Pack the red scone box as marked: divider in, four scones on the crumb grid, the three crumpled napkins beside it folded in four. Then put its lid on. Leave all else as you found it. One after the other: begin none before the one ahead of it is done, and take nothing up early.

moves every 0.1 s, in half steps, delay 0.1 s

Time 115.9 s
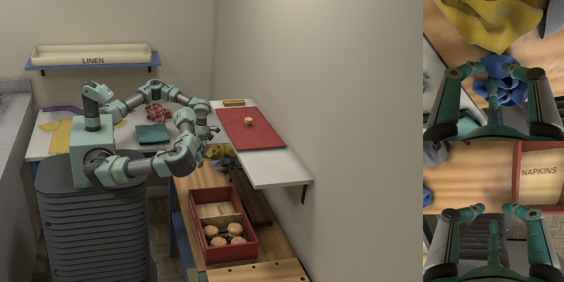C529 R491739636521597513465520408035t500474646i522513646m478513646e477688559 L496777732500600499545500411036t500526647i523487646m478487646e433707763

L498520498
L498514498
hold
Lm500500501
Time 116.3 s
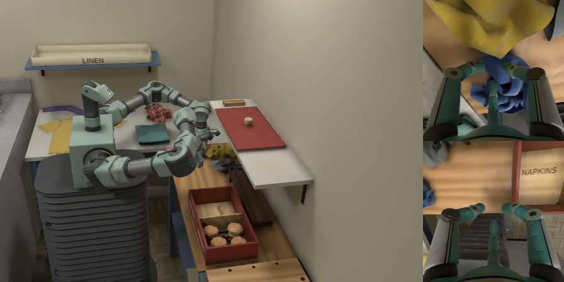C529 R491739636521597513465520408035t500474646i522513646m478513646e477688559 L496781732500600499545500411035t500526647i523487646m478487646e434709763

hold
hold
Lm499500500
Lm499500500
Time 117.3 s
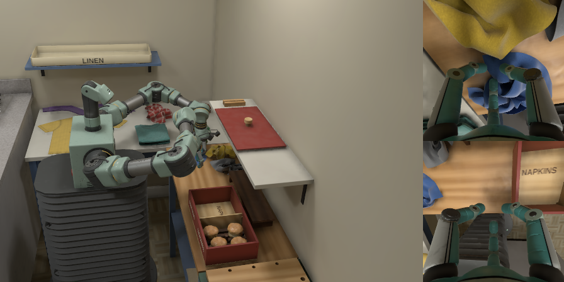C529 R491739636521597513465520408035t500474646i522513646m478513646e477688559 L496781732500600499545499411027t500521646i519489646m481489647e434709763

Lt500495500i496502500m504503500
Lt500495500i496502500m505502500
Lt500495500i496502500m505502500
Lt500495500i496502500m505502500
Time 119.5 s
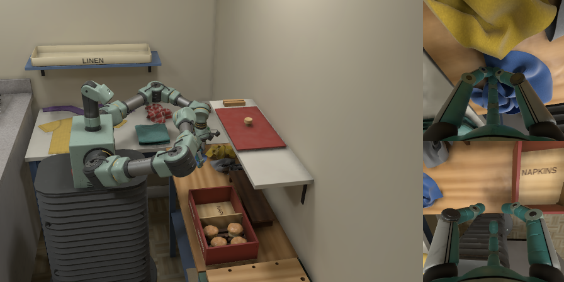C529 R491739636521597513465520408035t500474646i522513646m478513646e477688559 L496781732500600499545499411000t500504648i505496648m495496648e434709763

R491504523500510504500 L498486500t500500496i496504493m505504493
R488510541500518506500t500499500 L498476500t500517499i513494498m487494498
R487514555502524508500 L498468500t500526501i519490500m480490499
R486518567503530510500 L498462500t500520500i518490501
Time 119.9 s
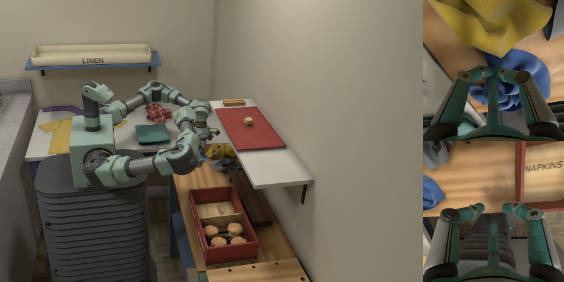C529 R490740641519597512458519411038t500473646i524513646m476514646e479688563 L496779732500600499545500411008t500513646i510494645m491494646e433708763

R484522575503532510500 L498458502
R484526577503534512500 L496456504t500502499
R484528579503534512500 L496454504
R486528577503536512500 L494454506498500500500
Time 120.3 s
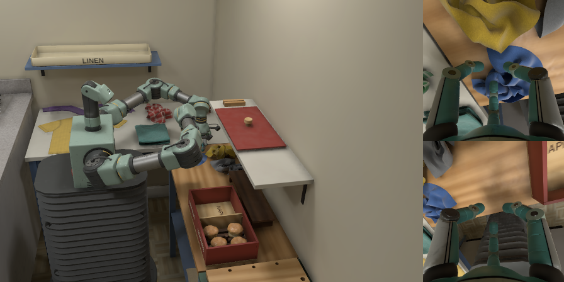C529 R488744654515598510441517421039t500473646i524514646m476514646e483690576 L496772733500600499545499411041t500529647i525486646m475486647e432705763

R486528577503536510500 L494456506496500498500
R488530575503536510500 L493456510492500498500
R488532577503534510500 L491458515490500497500
R490534577503534510500 L487460519490500497500
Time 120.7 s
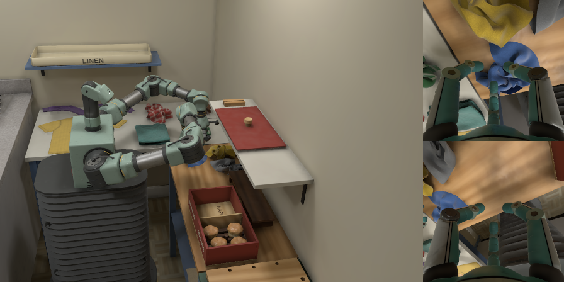C529 R485750669509599508423512438039t500473646i524514646m476514646e485696594 L495764735501600495545495411042t500529647i525486646m475486647e429701765

R492534577501534510500 L485462521490500497500
R492536577498534508500 L483464521490500499500
R494538578498534506500 L483466523490500499500
R497542580496532506500 L483468525490500499500
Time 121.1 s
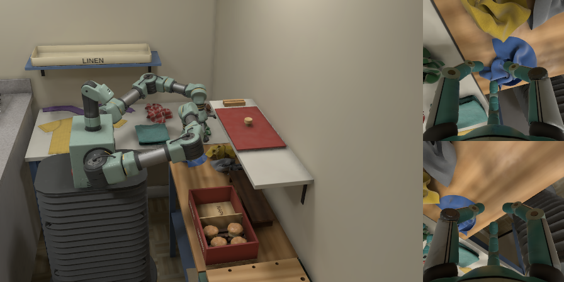C529 R484757683505600505411507455039t500473646i524514646m476514646e484701609 L493759739503599489545489411042t500529647i525486646m475486647e424699768

R499544580496532504500 L482470527490500499500
R500546578496532506500 L480472527492500498500
R502546576496532504500 L480474529492500498500
R504544570496530504500 L479476525492500498500
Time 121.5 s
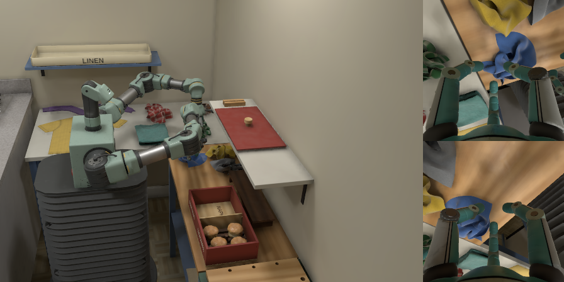C529 R485765697502600502404502473039t500473646i524514646m476514646e480707625 L490754744504599484545484412042t500529647i525486646m475486647e419699771

R504538562498526502500 L481480523492500498500
R503530546498520502500 L485484519
R502522532500514502500 L491488513
R499512518 L494490504498500500500
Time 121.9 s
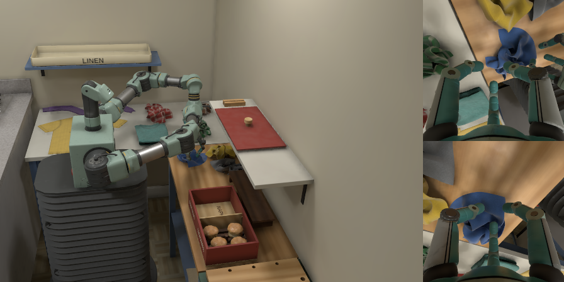C529 R486771706500600500401500485039t500473646i524514646m476514646e476711635 L487752748504598480545480413042t500529647i525486646m475486647e416699773

R498504506500504500500 L496494500
hold
hold
hold
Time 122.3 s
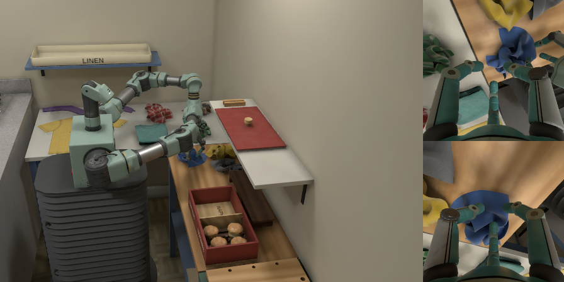C529 R486772708500600499401500488039t500473646i524514646m476514646e474712638 L487751748504598479545479413042t500529647i525486646m475486647e415699773

R498502498
R500508498
R500516498
R498520496
R498526496
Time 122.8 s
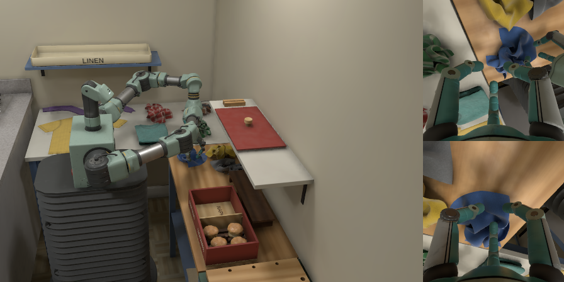C529 R486775708500600499401500488039t500473646i524514646m476514646e474714638 L487751748504598479545480413042t500529647i525486646m475486647e415699773

R498530496
R498530498
R498526498
R498518498
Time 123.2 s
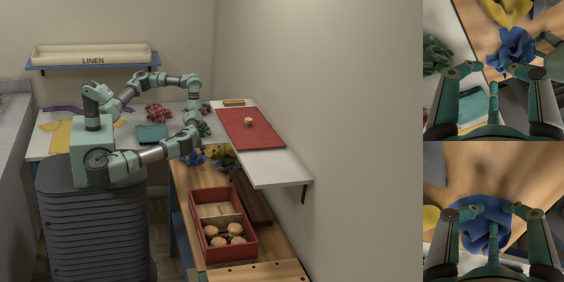C529 R486780708500600499401500487039t500473646i524514646m476514646e475717638 L487751748504598479545480413042t500529647i525486646m475486647e415699773

R498514496
hold
hold
hold
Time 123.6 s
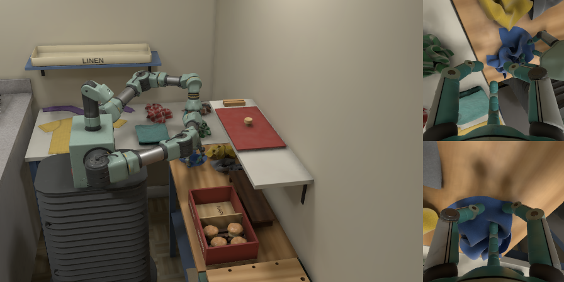C529 R486782708500600500401500487038t500473646i523513646m476514646e475718638 L487751748504598479545480413042t500529647i525486646m475486647e415699773

Rt500503501i498499501m502498501
Rt500504501i497499501m503498501
Rt500505500
R498502498t500506500i496498500m505497500
Rt500506500i496497500m505497500
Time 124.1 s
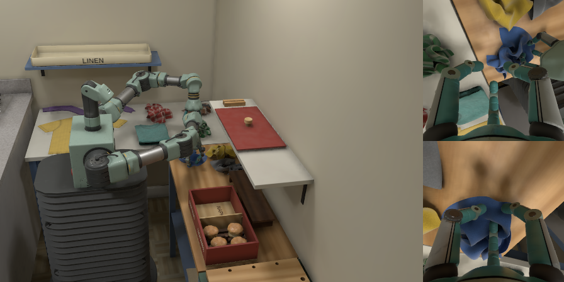C529 R486782708500600500401500487032t500477647i521513647m478512647e475718638 L487751748504598479545480413042t500529647i525486646m475486647e415699773

Rt500505500i496497500m505497500
Rt500505500i496497500m505497500
Rt500505500i496497500m505497500
Rt500505500i496498500m505497500
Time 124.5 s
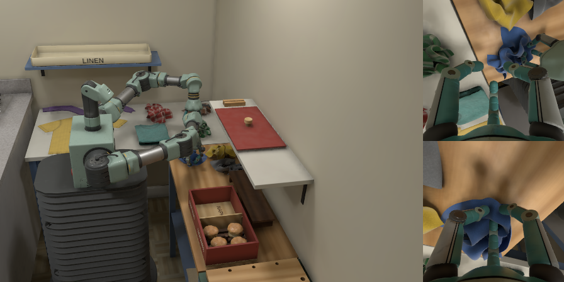C529 R486782708500600500401500487019t500484647i517509647m484509647e475718638 L487751748504598479545480413042t500529647i525486646m475486647e415699773

Rt500506500i496498500m505497500
Rt500506499i495498500m506497499
Rt500506500i495497500m501499499
Rt500506500i495497500m500500499
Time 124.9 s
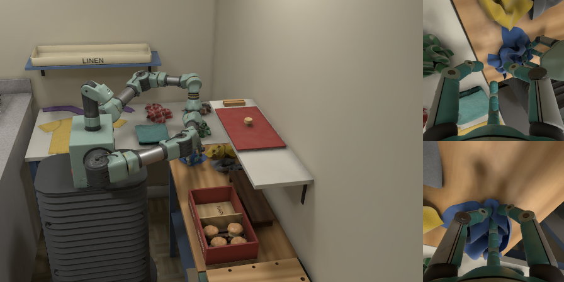C529 R486782708500600500401500487011t500489647i514508647m487508647e475718638 L487751748504598479545480413042t500529647i525486646m475486647e415699773

Rt500502499i498499499m503498499
Rt500507496i490494495m512493495
Rt500513492i483489489m520488489
Rt500517490i478487486m524486485
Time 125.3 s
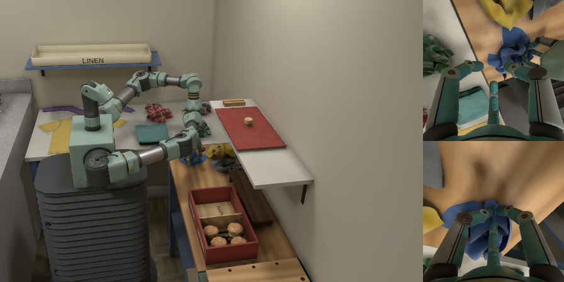C529 R486782708500600500401500487008t500492647i512507647m488507647e475718638 L487751748504598479545480413042t500529647i525486646m475486647e415699773

hold
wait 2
R498494496
R498482494502498498500
R495466490502496496500
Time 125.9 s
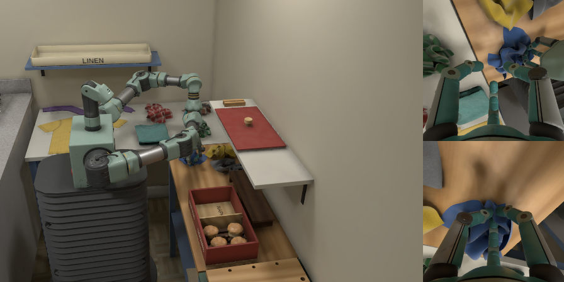C529 R486781708500600500401500487005t500493646i511507646m490506647e475718638 L487751748504598479545480413042t500529647i525486646m475486647e415699773

R493452488502494496500m520489486
R491440486502490496500
R491434484502488494500
R491432482500486494500e501460486
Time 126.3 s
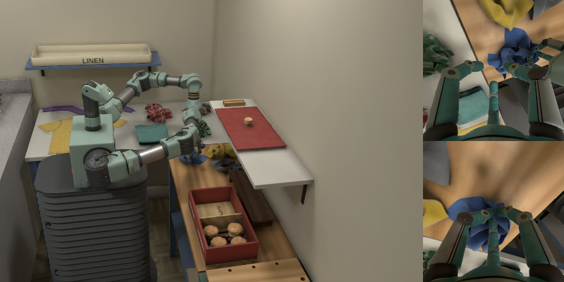C529 R485774706503600501401503483004t500494645i510507646m491505646e476711635 L487751748504598479545480413042t500529647i525486646m475486647e415699773

R489432479500484494500e501458486
R487432477500480494500e501456484
R487432475500480492500e501454480
R486434473500480492500
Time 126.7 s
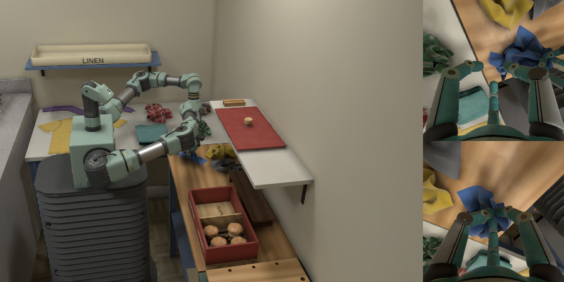C529 R483762703506600501404506473003t500494645i510507646m491505646e477703631 L487751748504598479545480413042t500529647i525486646m475486647e415699773

R486434473500480492500
R486434471500480494500
R488434473500480494500
R488434473500480494500
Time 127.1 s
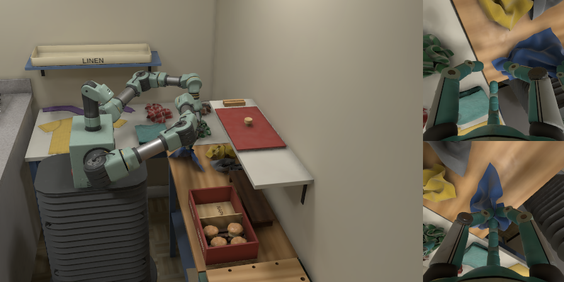C529 R482753699511599502408511463003t500494645i510507646m491505646e477697628 L487751748504598479545480413042t500529647i525486646m475486647e415699773

R491434474500480494500
R493432474498480494500
R493432476498480494500
R495432476498482494500
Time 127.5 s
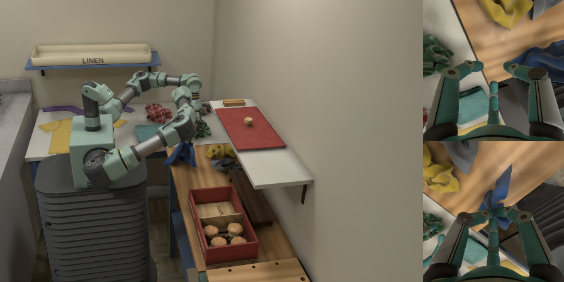C529 R480740695514599503414514451003t500494645i510508646m491505646e475686622 L487751748504598479545480413042t500529647i525486646m475486647e415699773

R495432476498482494500
R495432476498482494500
R495432476498480494500
R497438478498482494500
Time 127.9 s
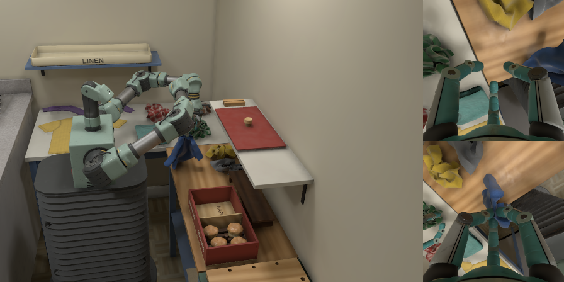C529 R480729691517598503420516442003t500494645i510508646m491505646e472678619 L487751748504598479545480413042t500529647i525486646m475486647e415699773

R497444480498484496500
R499456484498488496500
R499466488500490498500
hold
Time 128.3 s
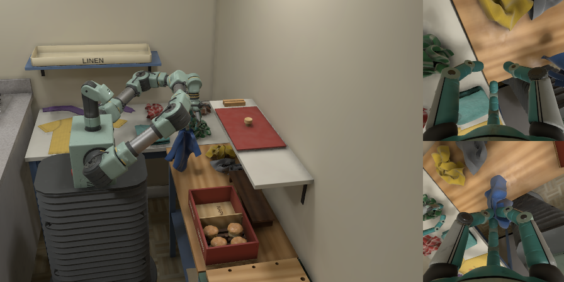C529 R480721689520598504426517435003t500494645i510508646m491505646e470673616 L487751748504598479545480413042t500529647i525486646m475486647e415699773

hold
hold
hold
R498496498500500498500
